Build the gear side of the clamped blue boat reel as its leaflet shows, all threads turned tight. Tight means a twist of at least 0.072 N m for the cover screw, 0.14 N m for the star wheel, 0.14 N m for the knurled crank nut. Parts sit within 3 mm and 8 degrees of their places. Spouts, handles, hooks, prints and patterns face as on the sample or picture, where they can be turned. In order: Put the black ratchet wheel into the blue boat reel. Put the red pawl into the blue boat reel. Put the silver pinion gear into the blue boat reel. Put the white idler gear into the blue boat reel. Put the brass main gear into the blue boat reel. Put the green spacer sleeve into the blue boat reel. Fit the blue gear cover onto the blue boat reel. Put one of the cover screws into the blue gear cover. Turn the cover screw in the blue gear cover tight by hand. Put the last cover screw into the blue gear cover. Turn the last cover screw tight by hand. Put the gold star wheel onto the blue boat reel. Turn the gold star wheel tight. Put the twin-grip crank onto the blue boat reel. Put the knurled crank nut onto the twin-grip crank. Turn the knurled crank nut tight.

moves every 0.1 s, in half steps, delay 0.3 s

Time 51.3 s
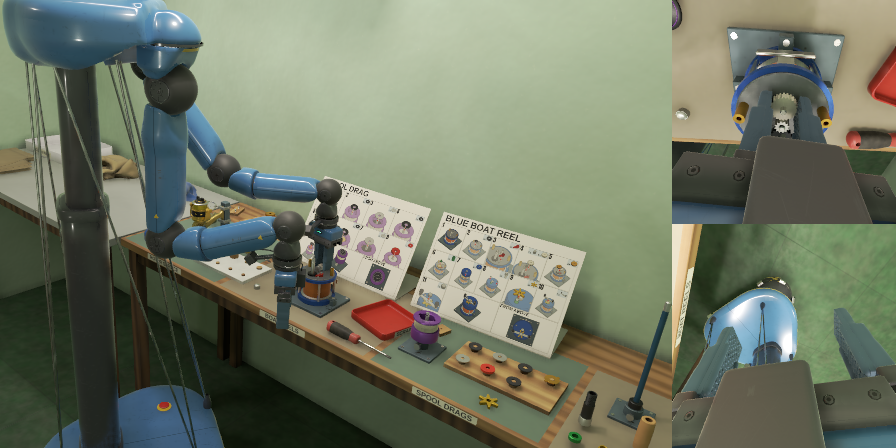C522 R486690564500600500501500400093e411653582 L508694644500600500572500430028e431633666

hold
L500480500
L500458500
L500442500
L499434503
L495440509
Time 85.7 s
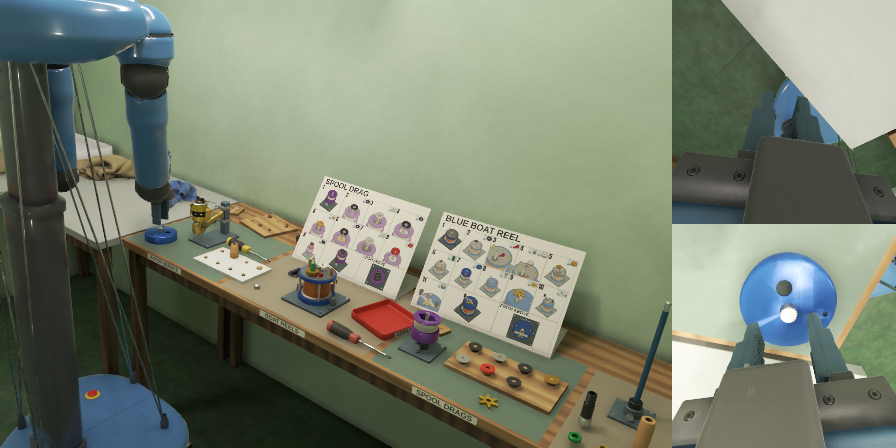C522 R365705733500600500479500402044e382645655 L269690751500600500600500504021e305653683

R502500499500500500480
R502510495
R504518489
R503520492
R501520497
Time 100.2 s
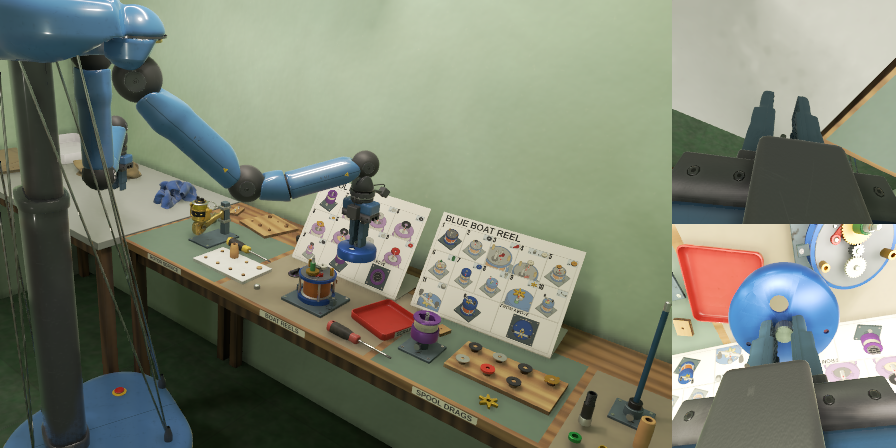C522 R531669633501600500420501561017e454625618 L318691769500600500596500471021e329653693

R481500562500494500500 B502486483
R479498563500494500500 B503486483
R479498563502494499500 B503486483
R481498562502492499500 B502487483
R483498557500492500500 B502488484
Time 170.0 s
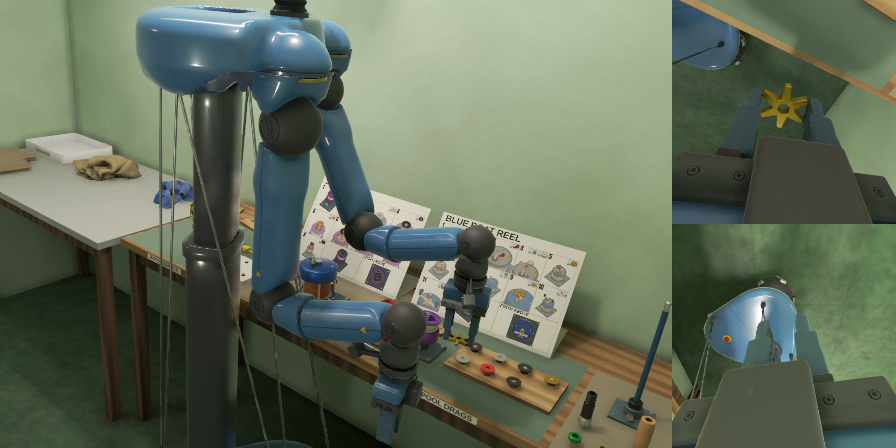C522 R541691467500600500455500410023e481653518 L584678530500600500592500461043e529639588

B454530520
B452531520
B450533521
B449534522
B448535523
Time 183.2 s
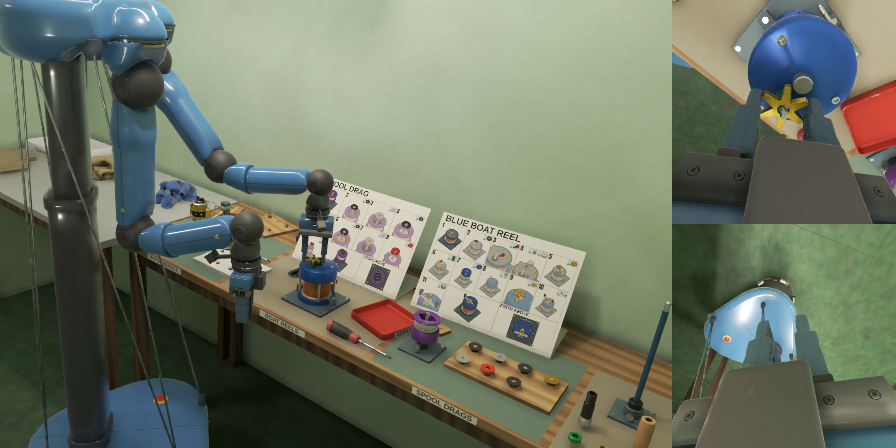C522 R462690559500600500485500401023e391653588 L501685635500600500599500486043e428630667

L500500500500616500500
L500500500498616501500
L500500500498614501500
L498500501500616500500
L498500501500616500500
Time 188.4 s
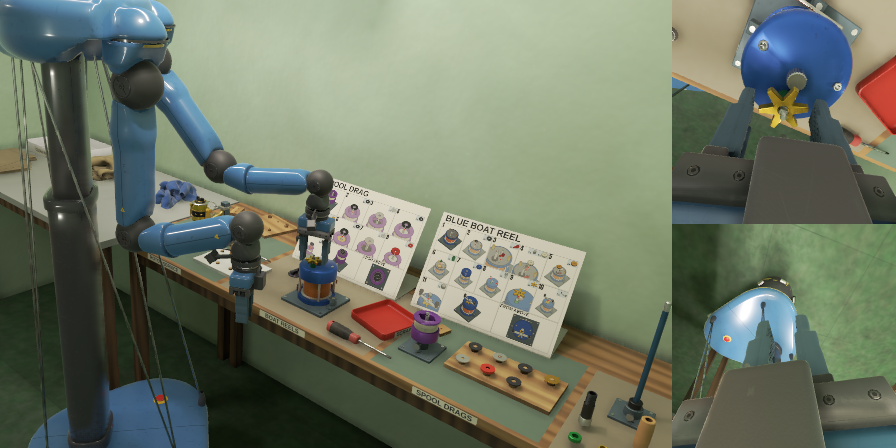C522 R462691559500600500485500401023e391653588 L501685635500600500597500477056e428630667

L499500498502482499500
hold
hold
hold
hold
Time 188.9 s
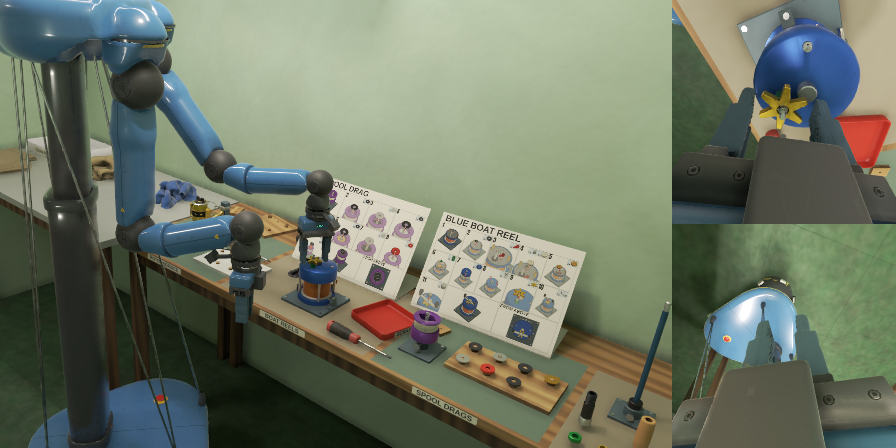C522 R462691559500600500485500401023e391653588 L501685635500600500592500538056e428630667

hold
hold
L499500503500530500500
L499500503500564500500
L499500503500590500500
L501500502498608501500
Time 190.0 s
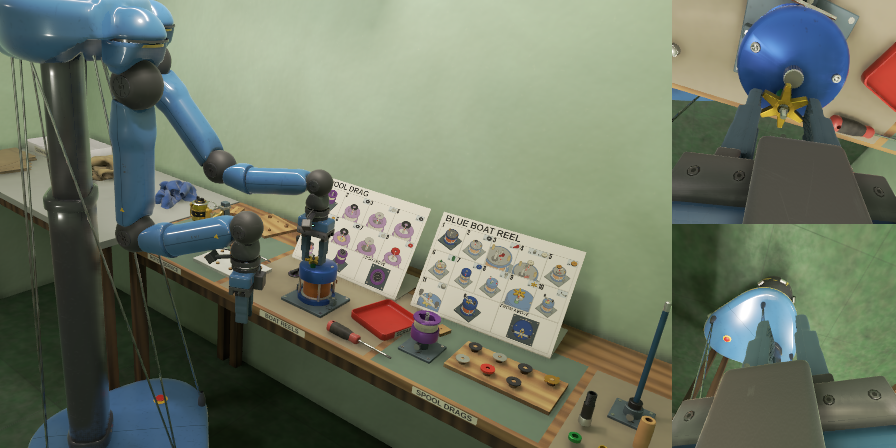C522 R462690558500600500485500401023e391653588 L501685635500600500583500445043e428630667

L501500502500614500500
L501500502500614500500
L501500502500616500500
L500500500500616500500
L500500500500616500500
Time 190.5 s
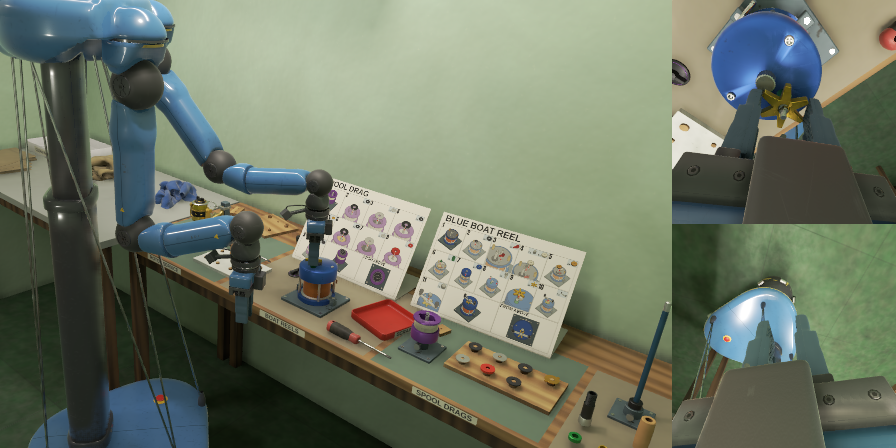C522 R462691559500600500485500401023e391653588 L501685635500600500489500401043e428631667

L500500500500616500500
L500500500500614500500
L500500500500614500500
L500500500500616500500
L500500500500616500500
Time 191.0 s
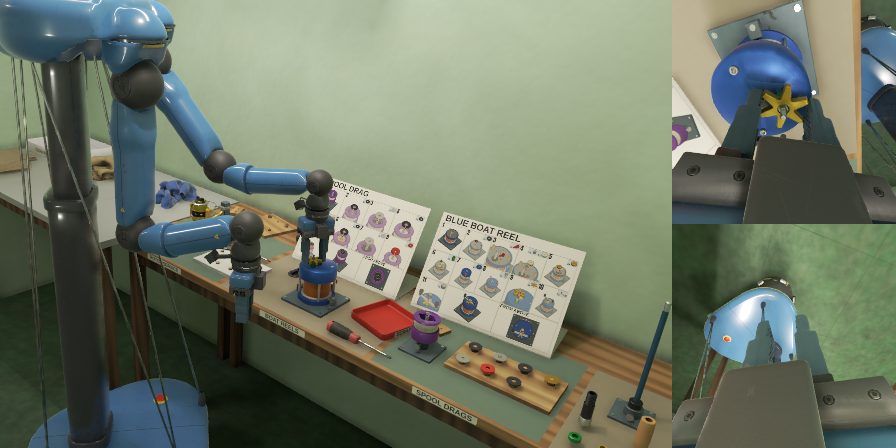C522 R462691559500600500485500401023e391653588 L501685635500600500406500466043e428631667

L500500500500616500500
L500500500500614500500
L500500500500614500500
L500500500500616500500
L498500501500610500500
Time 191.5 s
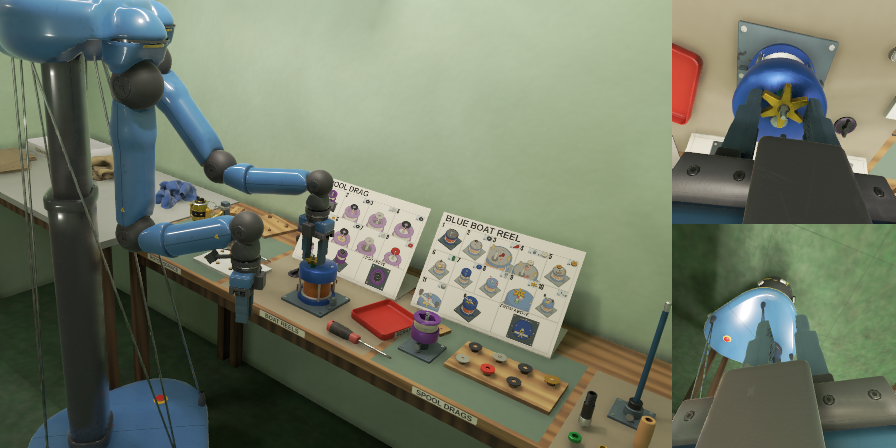C522 R462691559500600500485500401023e391653588 L501685635500600500427500568043e428630667

L498500501500578500500
L498500501500542500513
L498500501500518500500
hold
hold
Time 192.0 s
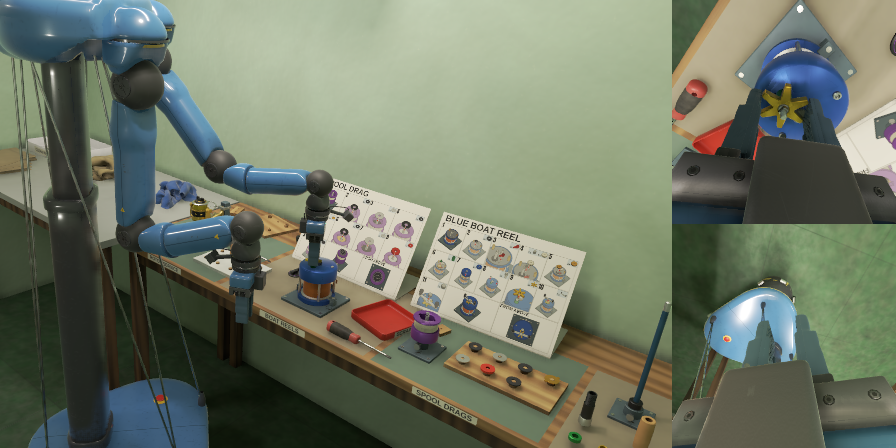C522 R463691559500600500485500401023e391653588 L501685635500600500508500600043e428630667

hold
L500498500500500500500
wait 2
L500500500500470500500
L500500500500436500500
L500500500500410500500
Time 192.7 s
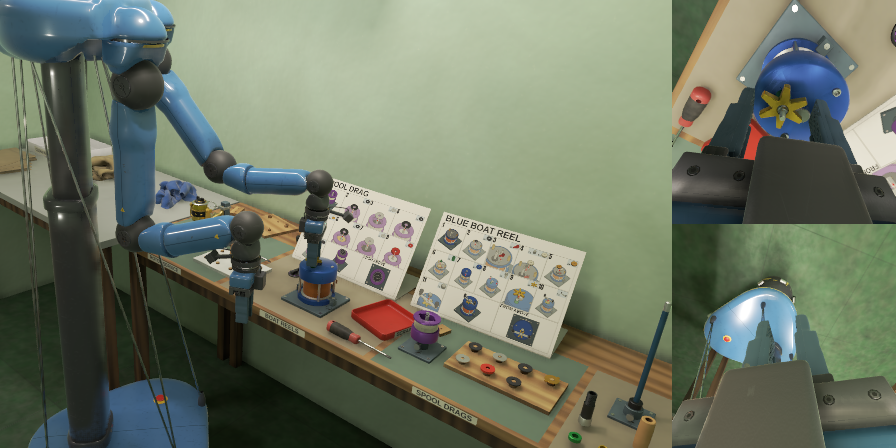C522 R462691559500600500485500401023e391653588 L501685635500600500513500599056e428631667

L500500500500394500500
L500498500500386500500
L500498500500384500500
L500500500500384500500
L500500500500386500500
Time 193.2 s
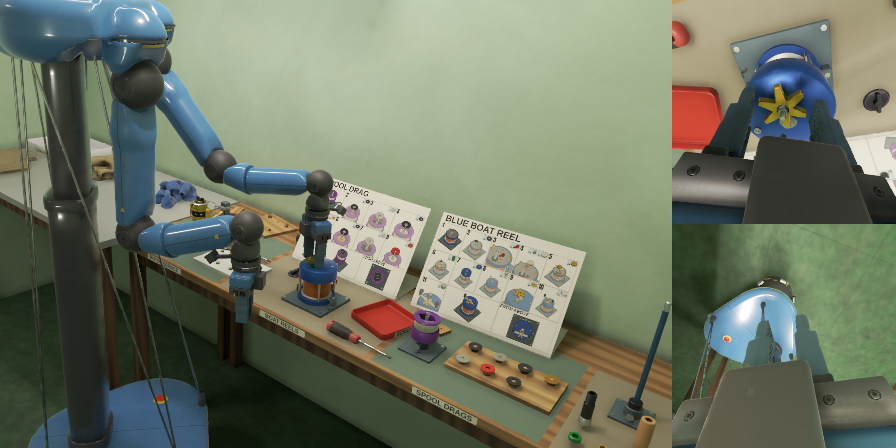C522 R462691559500600500485500401023e391653588 L501686635500600500451500587056e428630667

L500500500500386500500
L500500500500384500500
L498500501500384500500
L498500501500386500500
L500498500501386502500
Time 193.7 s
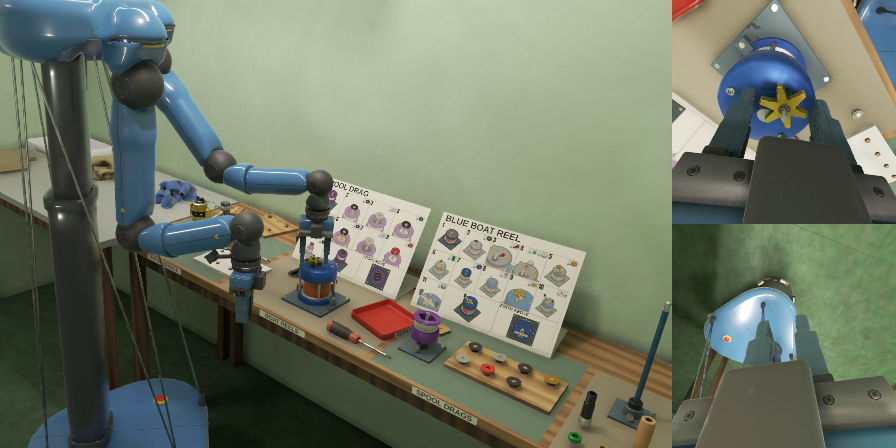C522 R462691559500600500485500401023e391653588 L501686635500600500401500485056e428630667

L500498500501384502500
L500500500500384500500
L500500500500386500500
L500498500500386500500
L500498500500386500500
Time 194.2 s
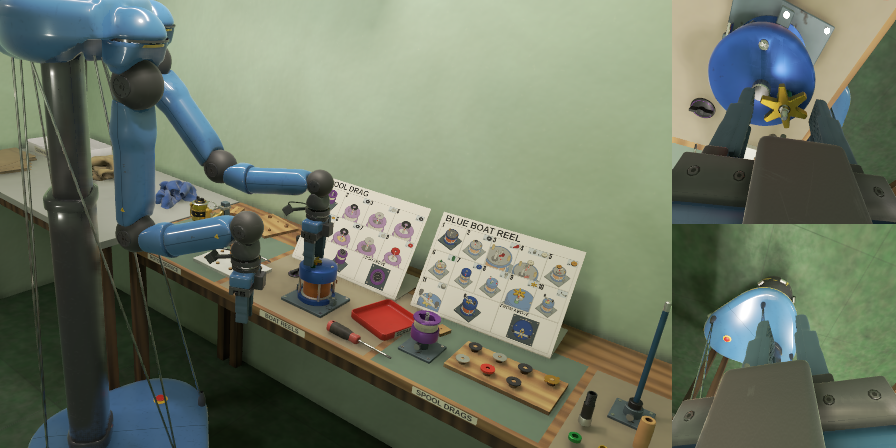C522 R462690559500600500485500401023e391653588 L501685635500600500459500409056e428630667

L499500498502384499500
L500500500502384499500
L500500500499386498500
L500500500499384498500
L498500501500384500500
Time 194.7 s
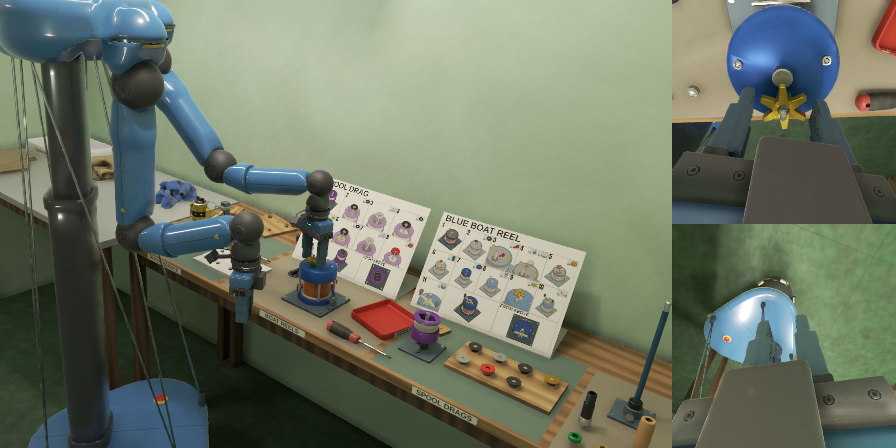C522 R462690559500600500485500401023e391653588 L501686635500600500571501430056e428630667

L500498500500392500500
L500498500500424500500
L500500500500458500482
L500500500500482500500
hold
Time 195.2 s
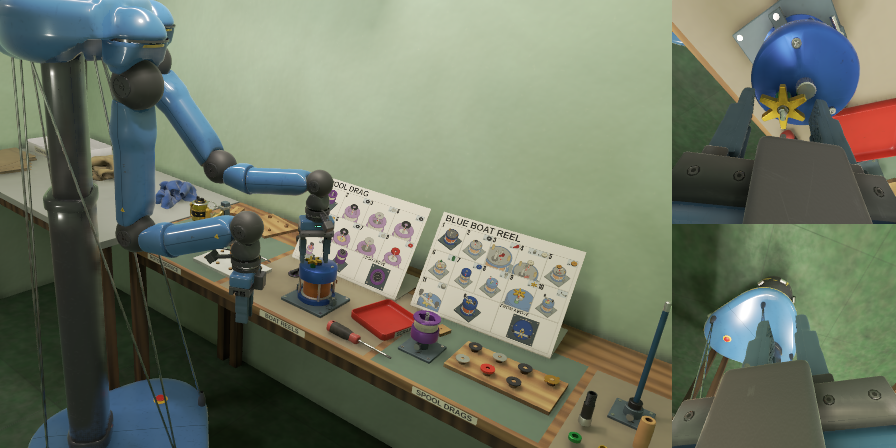C522 R462690559500600500485500401023e391653588 L501685635500600500597500526056e428630667

hold
hold
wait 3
L500500500500530500500
L500500500500564500500
L500500500500590500500
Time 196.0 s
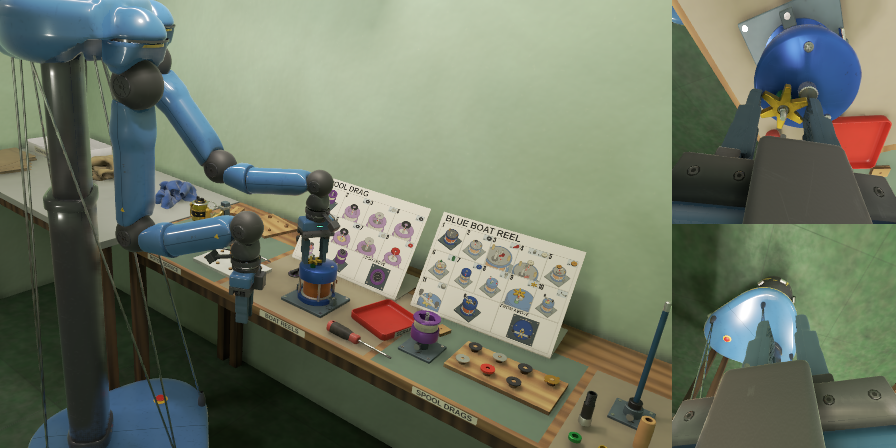C522 R462691559500600500485500401023e391653588 L501686635500600500593500538043e428630667

L500500500500606500500
L500500500500612500500
L500500500500614500500
L500500500500616500500
L500500500500616500500
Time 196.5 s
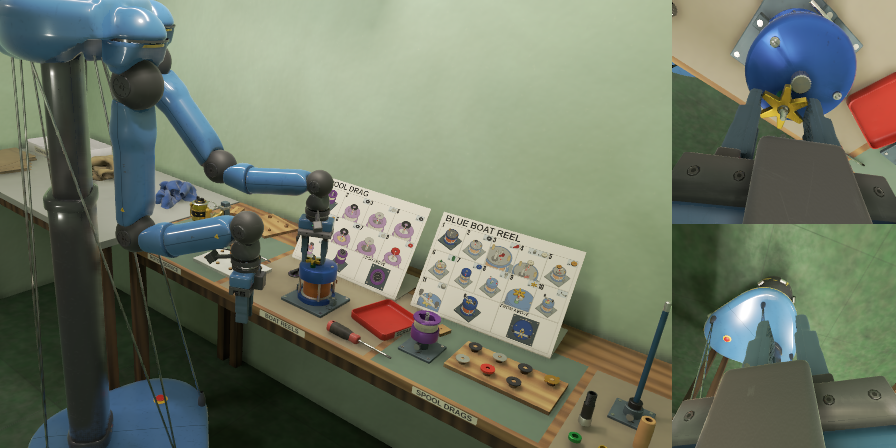C522 R462690559500600500485500401023e391653588 L501686635500600500599500485043e428630667

L500500500500616500500
L500500500500614500500
L500500500500614500500
L500500500501616502500
L500500500501616502500
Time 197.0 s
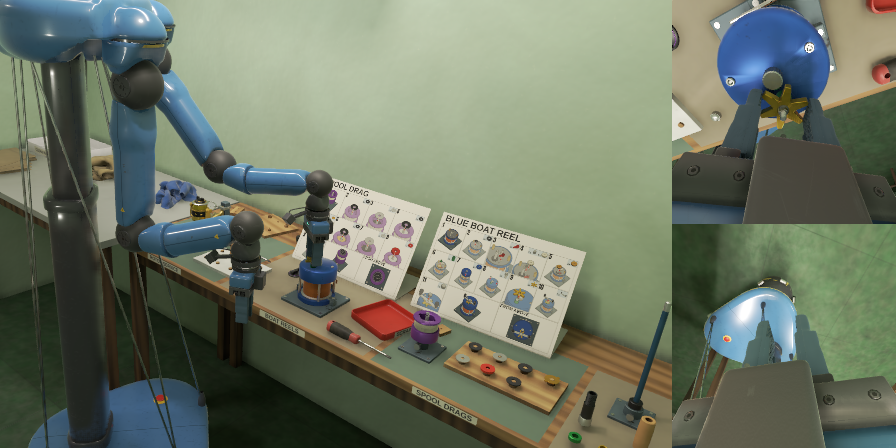C522 R462691559500600500485500401023e391653588 L501686635500600500521500402043e428630667

L500500500500614500500
L500500500500614500500
L500500500501616502500
L500500500501616502500
L500500500500616500500
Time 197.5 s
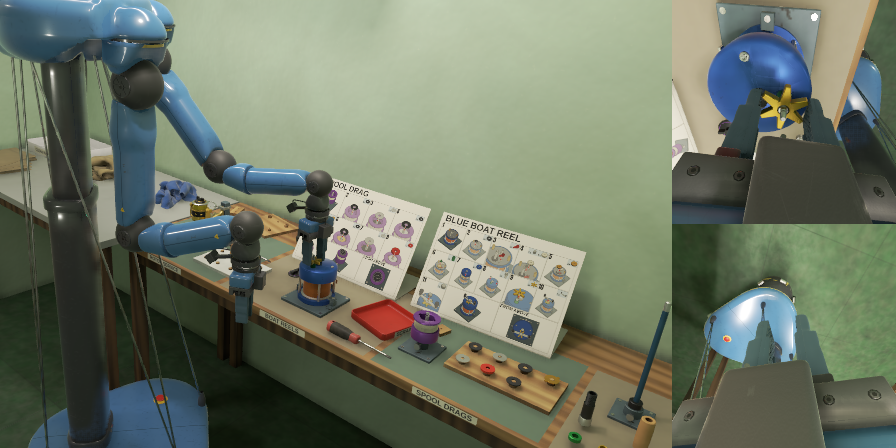C522 R462690559500600500485500401023e391653588 L501686635500600500423500437043e428631667

L500500500500614500500
L501500502501614502500
L501500502501616502500
L501500502500616500500
L500500500500614500500
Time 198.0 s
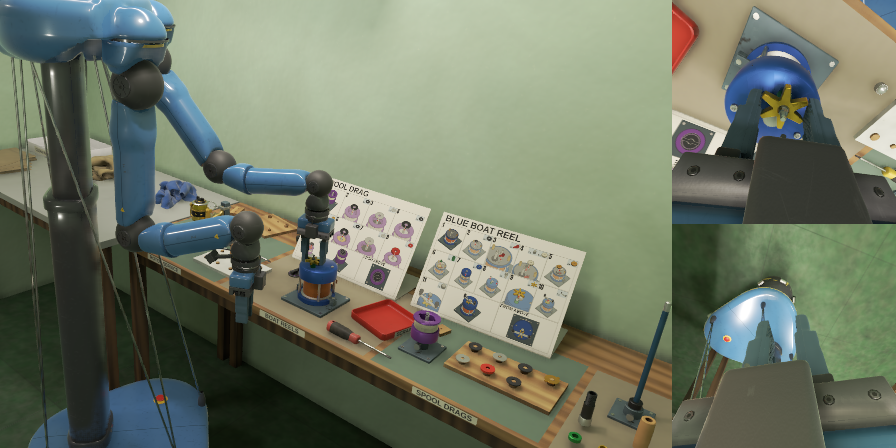C522 R462690559500600500485500401023e391653588 L501686635500600500409500541043e428631667

L500500500501608502500
L500500500500578500500
L500500500500544500513
L500500500500518500500
hold
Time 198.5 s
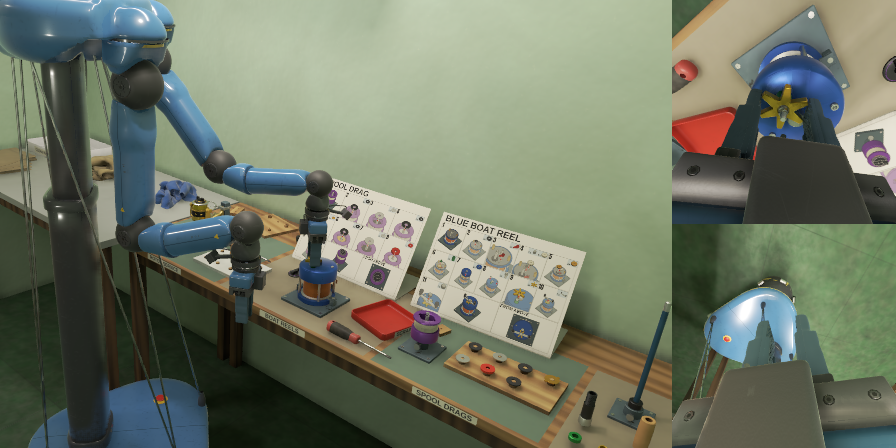C522 R462690559500600500485500401023e391653588 L501686635500600500493500600043e428630667

hold
hold
hold
L500498500500472500500
L500498500500438500500
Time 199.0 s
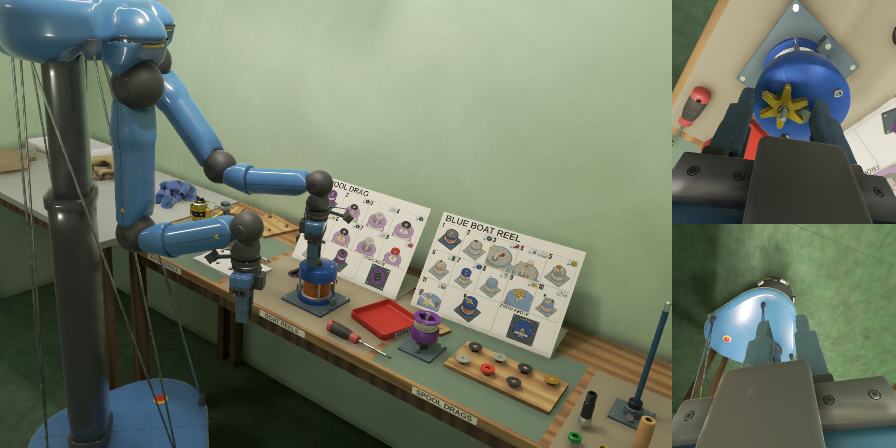C522 R462691559500600500485500401023e391653588 L501686635500600500513500599056e428631667

L500500500500414500500
L498500501500398500500
L498500501500390500500
L500500500500390500500
L500500500500390500500
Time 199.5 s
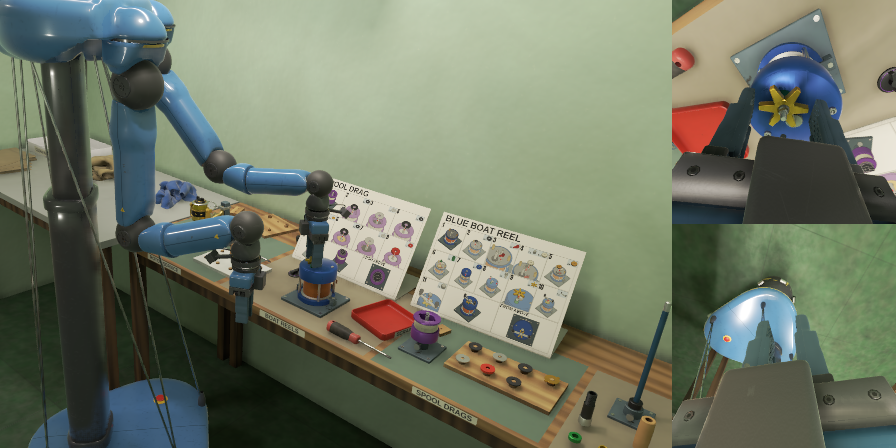C522 R462691559500600500485500401023e391653588 L501686635500600500463500593056e428630667

L500498500500390500500
L500498500501390502500
L500500500501390502500
L500500500500388500500
L500498500500388500500
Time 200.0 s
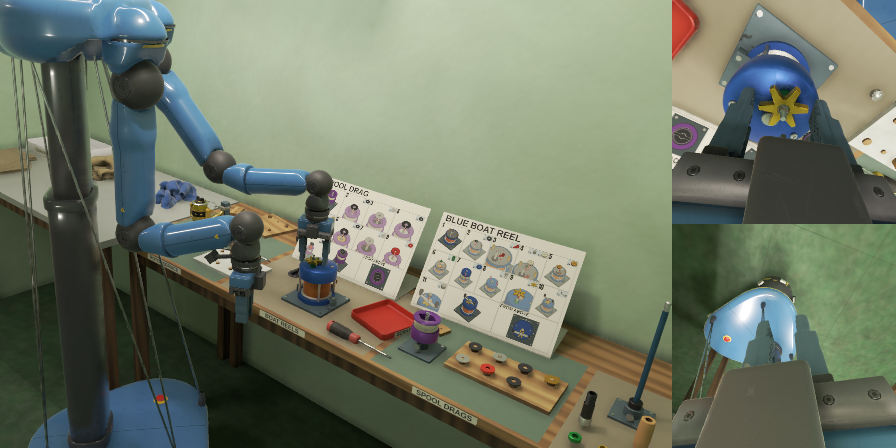C522 R462691559500600500485500401023e391653588 L501686635500600500401500513056e428631667

L500498500500390500500
L500500500500390500500
L498500501500390500500
L498500501500390500500
L500500500502390499500
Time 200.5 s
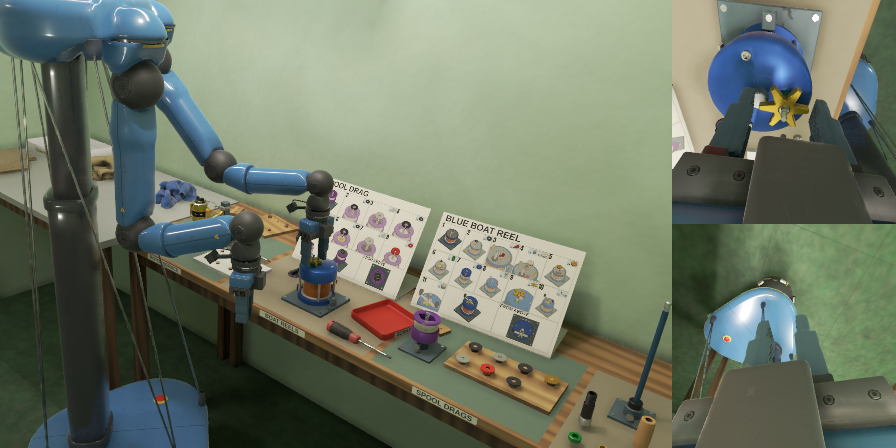C522 R462691559500600500485500401023e391653588 L501686635500600500440500420056e428630667

L500500500502388499500
L500498500500388500500
L500498500500396500500
L500500500500426500500
L500500500499460498482
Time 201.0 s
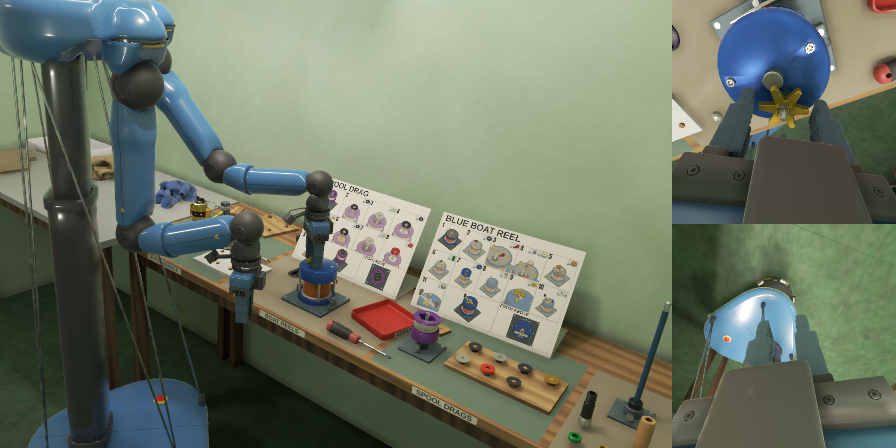C522 R462691559500600500485500401023e391653588 L501686635500600500541500409056e428630667

L500500500499482498500
hold
hold
hold
hold
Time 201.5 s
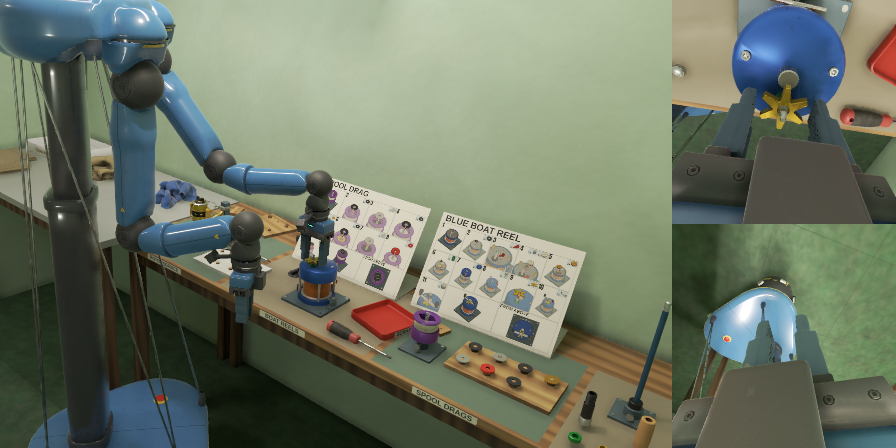C522 R462691559500600500485500401023e391653588 L501686635500600500580500439047e428631667

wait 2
L500498500500530500500
L500498500500564500500
L500498500500588500500
L498498501501602502500
L498498501501608502500
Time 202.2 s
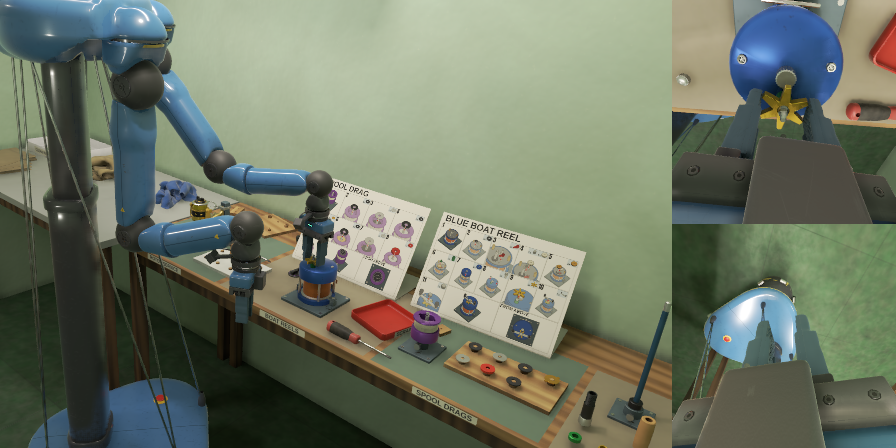C522 R462691559500600500485500401023e391653588 L501686635500600500568500427043e428631667

L498498501500612500500
L498498501500612500500
L498500501501612502500
L498500501500612500500
L498500501500612500500
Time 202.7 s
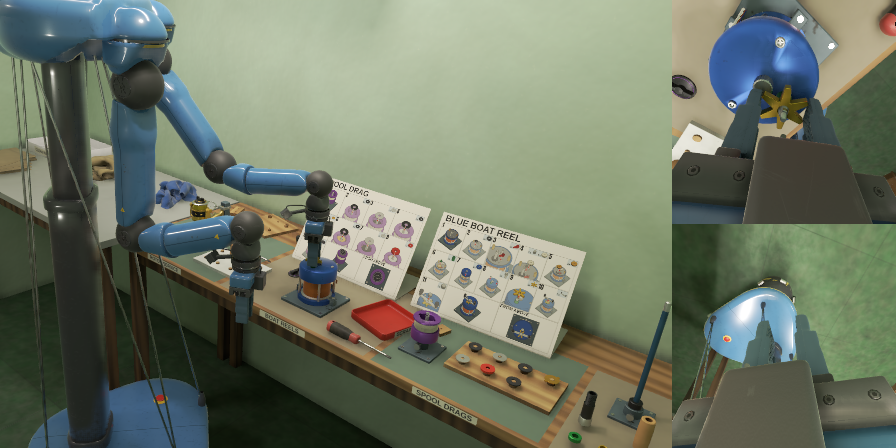C522 R463691558500600500485500401023e391653588 L501686635500600500476500403043e428631667

L498500501500610500500
L499500503500610500500
L499500503500612500500
L499500503500612500500
L501500502500612500500
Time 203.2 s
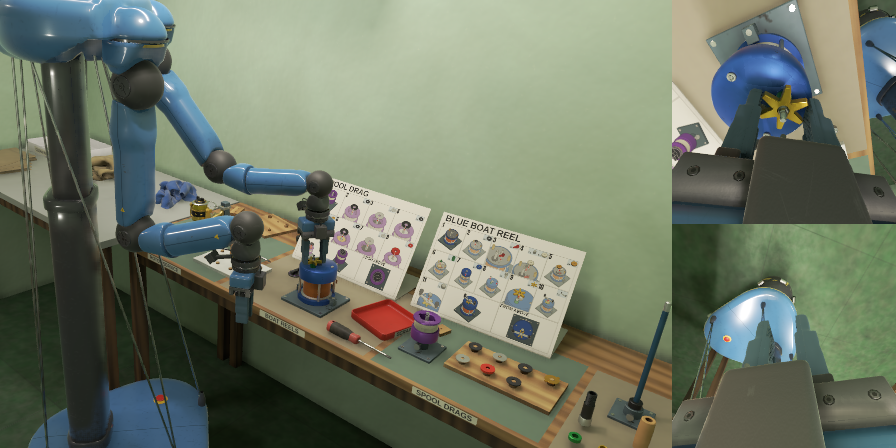C522 R462691558500600500485500401023e391653588 L501686635500600499403500474043e428631667

L501500502500612500500
L501500502500610500500
L501500502500604500500
L501500502500576500500
L501498502500542500500
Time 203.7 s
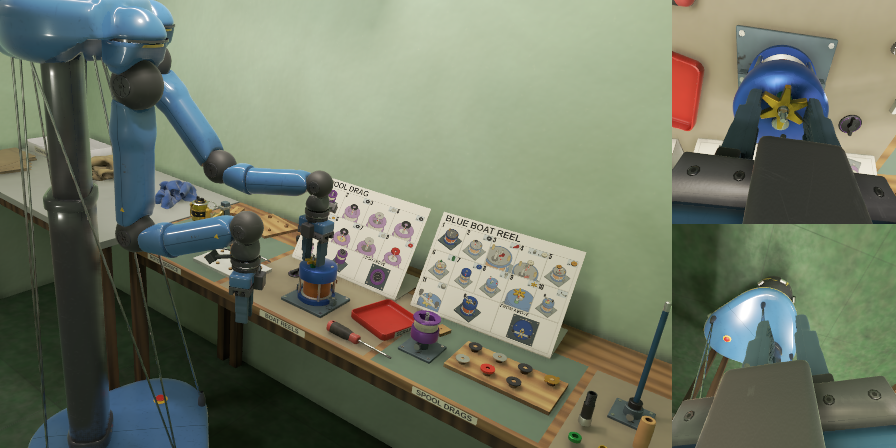C522 R462690559500600500485500401023e391653588 L501686635500600500431500573043e428630667

L501498502500520500500
hold
hold
L498498501500504500512
hold
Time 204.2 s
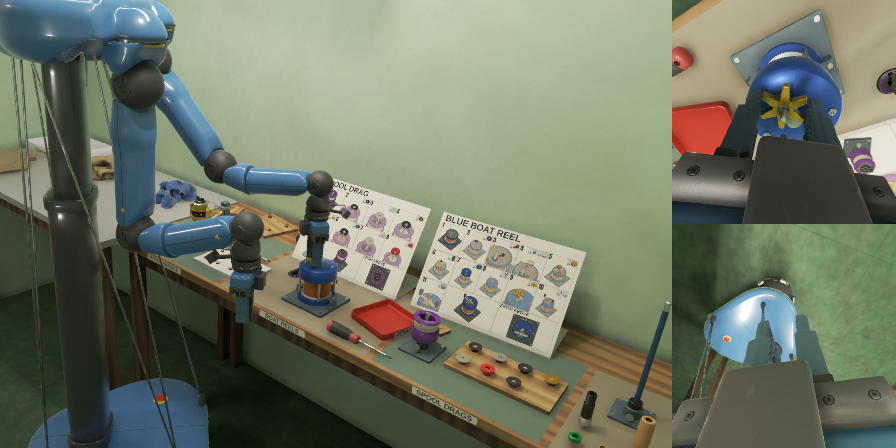C522 R463691559500600500485500401023e391653588 L501686635500600500471500596044e428630667

hold
hold
hold
hold
hold
hold
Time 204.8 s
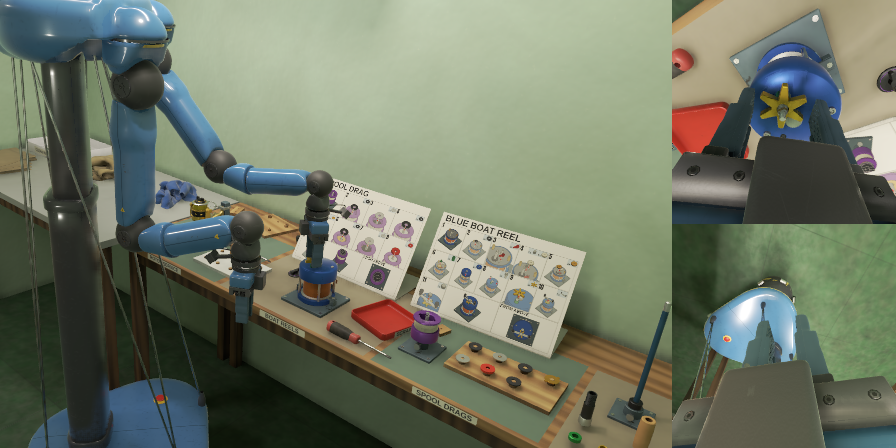C522 R462690559500600500485500401023e391653588 L501686635500600500473500596056e428630667

L501482502500498500472
L502464508500494500500
L504456527500480500500
L505458544500468500500
L505474544500470500500
L505492538501474502500
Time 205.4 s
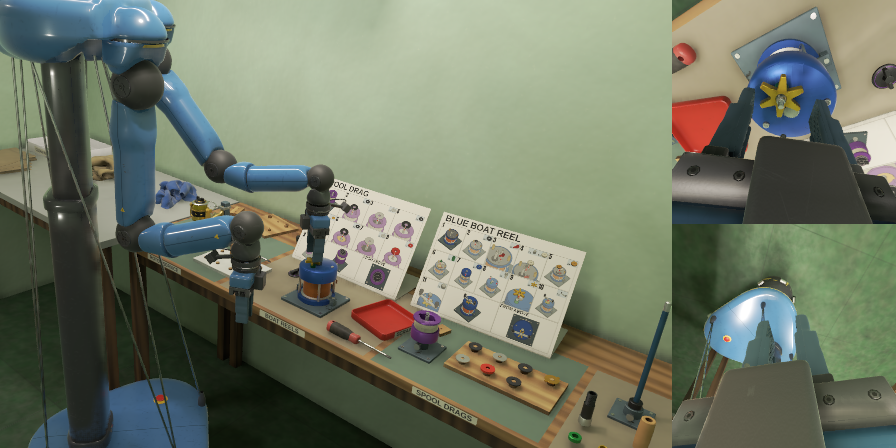C522 R462691559500600500485500401023e391653588 L501681637500600500470500595056e428630667

L501502548501462502500
L496504562502446499500
L487508575502432499500
L477510582500422500500
L471512583499418498500
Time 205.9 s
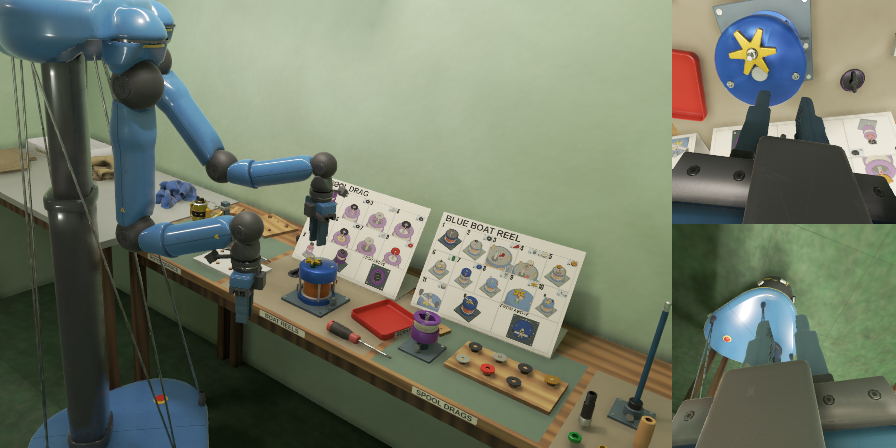C522 R462691559500600500485500401023e391653588 L503677650500600500439500579028e428632673

L468512582502418499500
L467514580502416499500
L466514578500414500500
L464514579500414500500
L464514579499416498500
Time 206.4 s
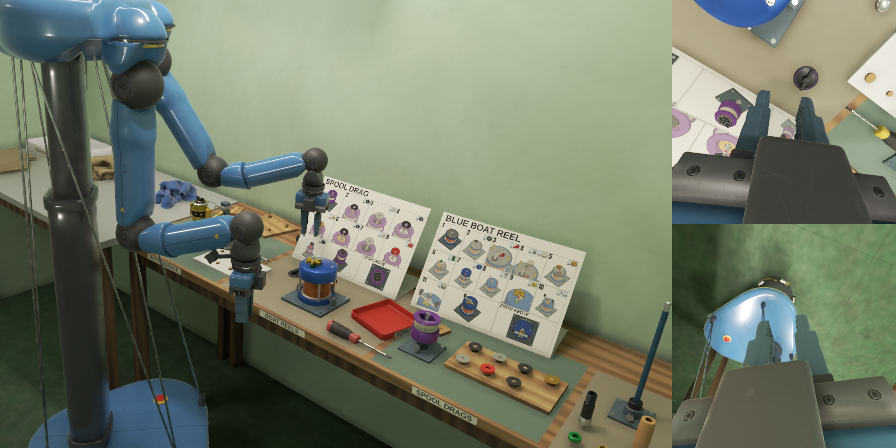C522 R462690559500600500485500401023e391653588 L496680672501600500401501515028e420639683

L464514579499416498500
L464514579500416500500
L464514579500416500500
L464514579500414500500
L467514580500416500500
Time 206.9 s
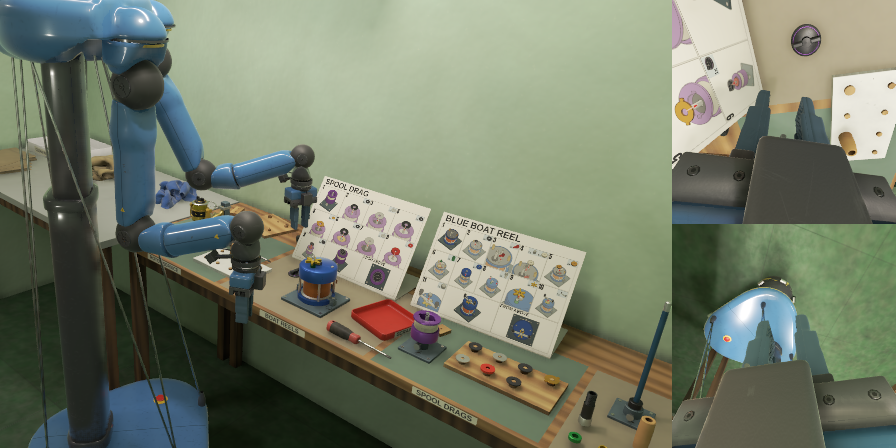C522 R462690559500600500485500401023e391653588 L486684695502600500422501438028e409645691

L470512581499418498500
L475510583499418498500
L480508583500420500500
L488506577499428503500
L493502570498440501500
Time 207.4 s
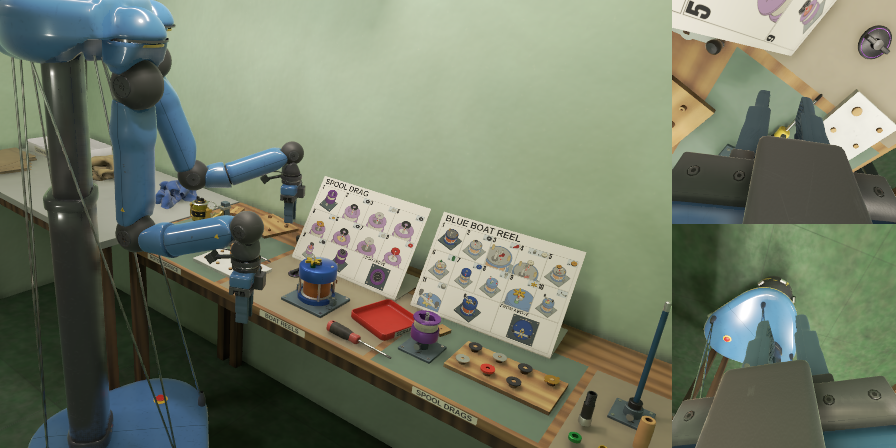C522 R462691559500600500485500401023e391653588 L478687717503600500491501400028e401648697

L499500554500456500500
L501500539501466502500
L506498550501456502500
L514498566500444500500
L523500562500446500500
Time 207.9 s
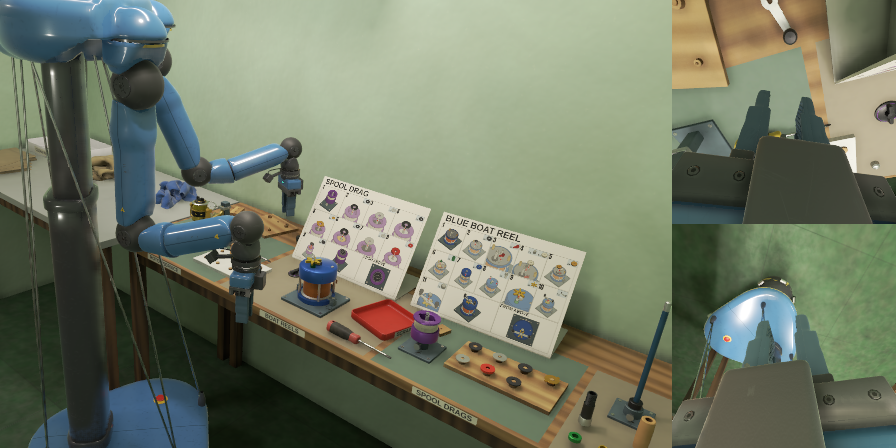C522 R462690559500600500485500401023e391653588 L475689736501600500547499412028e403647704

L531500547501454502500
L535500532500464500500
L534500519500472500500
L531502510500480500500
L529508501502486499500
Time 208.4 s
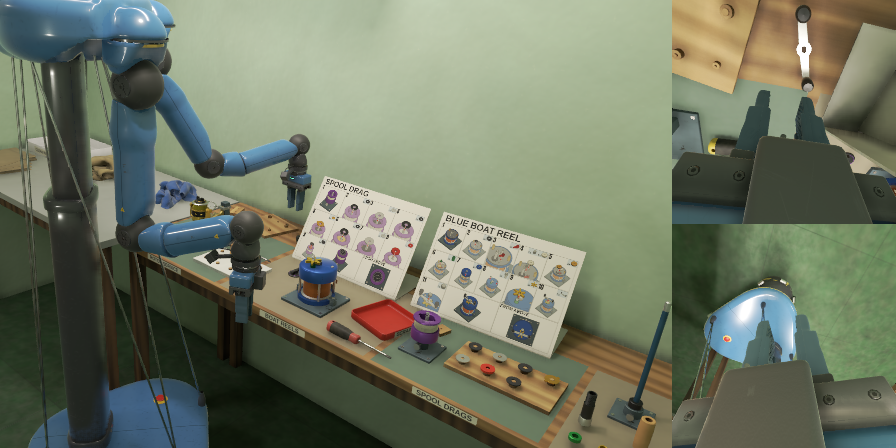C522 R462690559500600500485500401023e391653588 L482689751500600500582500443028e411642712

L523528498502492499500
L513546496
L507558497
L505568497
L502568499
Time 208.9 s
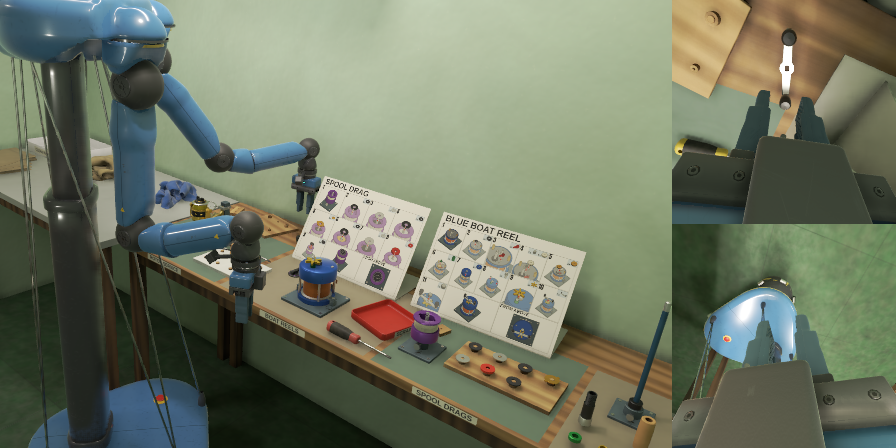C522 R462691559500600500485500401023e391653588 L489693752500600500590501455028e418637715

L500564500
L500554500
L500540500
L499522498
hold
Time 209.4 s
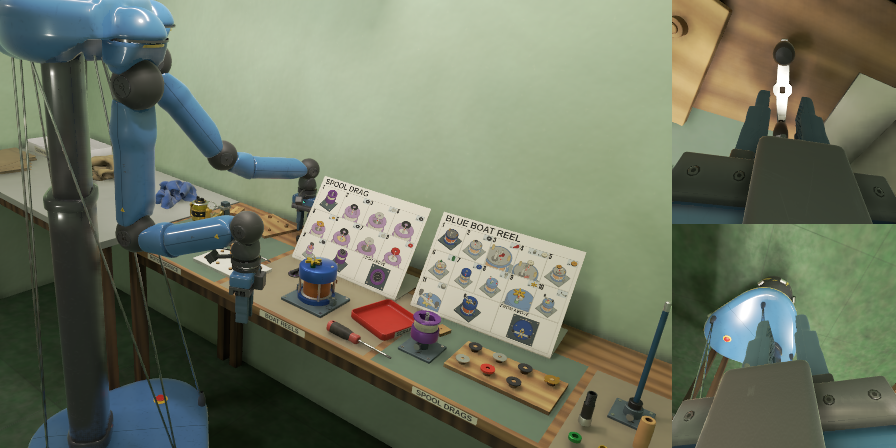C522 R462690559500600500485500401023e391653588 L490712752500600500589501455028e421635716

hold
hold
L498508501
L496516502
L496516502
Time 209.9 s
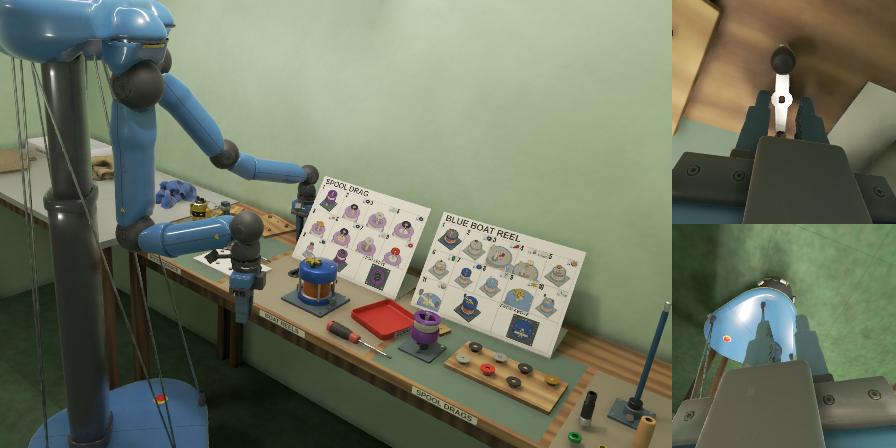C522 R462691559500600500485500401023e391653588 L490716751500600500589500455028e422634716

L500514500
L500508500
hold
hold
L499500498500500500472
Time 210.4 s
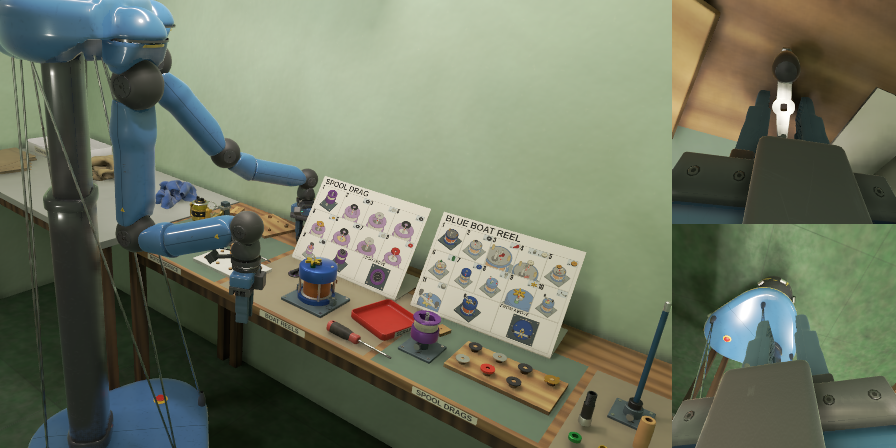C522 R462690559500600500485500401023e391653588 L490719752500600500589500455028e423633717

hold
L500500500
hold
hold
hold
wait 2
